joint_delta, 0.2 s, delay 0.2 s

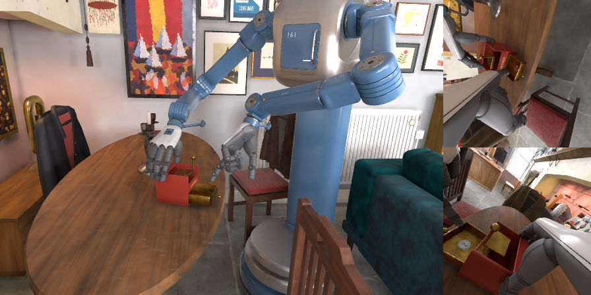R joints 19 45 -43 100 36 -37 12, 702 -226 104, 16 10 -98, 85 49 19, 127, tips 21 -8 177, 29 145 178, 6 137 179, -18 136 172, -39 138 151. L joints 66 26 -109 114 24 -80 26, 572 57 140, 33 59 -74, -46 78 42, 73, tips 21 -39 177, 38 -204 138, 9 -61 105, -14 -57 94, -30 -55 84. Torso joints 553. Camera 1367 704 583, -69 -66 -31, -70 71 3

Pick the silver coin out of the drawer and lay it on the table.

R505498497499501489500485t500518503i500486504m500487500r500500500l500500500 L484495522494492499539464t500500500i484575541m500500500r500500500l500500500
